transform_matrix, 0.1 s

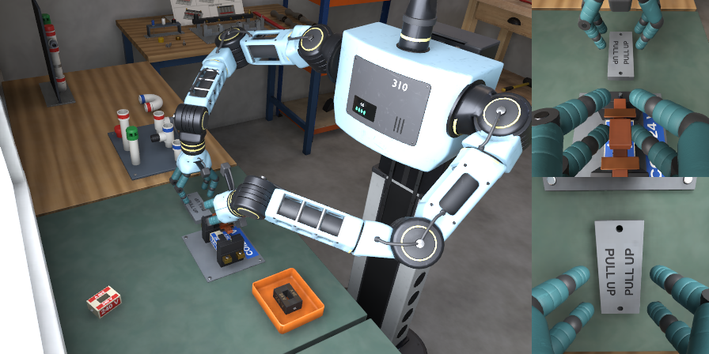R 393 -337 59, 0 0 -100, 98 -20 0, 50, tips 19 -33 131, 19 33 131, -19 33 131, -19 -33 131. L 425 -176 119, -14 -72 -68, -98 20 0, 15, tips 19 15 131, 19 -16 131, -19 -16 131, -19 16 131. Base. Camera 917 518 815, -55 -61 -58, -76 64 5
right matrix: 0.198 0.980 0.001 0.393 0.980 -0.198 0.002 -0.337 0.002 0.001 -1.000 0.059; gripper: 0.050; thumb: 0.019 -0.033 0.131; index: 0.019 0.033 0.131; middle: -0.019 0.033 0.131; ring: -0.019 -0.033 0.131
left matrix: -0.138 -0.980 -0.143 0.425 -0.665 0.199 -0.720 -0.176 0.734 -0.004 -0.679 0.119; gripper: 0.015; thumb: 0.019 0.015 0.131; index: 0.019 -0.016 0.131; middle: -0.019 -0.016 0.131; ring: -0.019 0.016 0.131
base: 0.000 0.000 0.000

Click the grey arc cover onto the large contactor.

right matrix: 0.198 0.980 0.001 0.392 0.980 -0.198 0.001 -0.336 0.001 0.001 -1.000 0.058; gripper: 0.061; thumb: 0.019 -0.039 0.131; index: 0.019 0.039 0.131; middle: -0.019 0.039 0.131; ring: -0.019 -0.039 0.130
left matrix: -0.135 -0.978 -0.158 0.425 -0.675 0.207 -0.708 -0.178 0.725 0.011 -0.688 0.107; middle: -0.019 -0.003 0.126; ring: -0.019 0.003 0.127
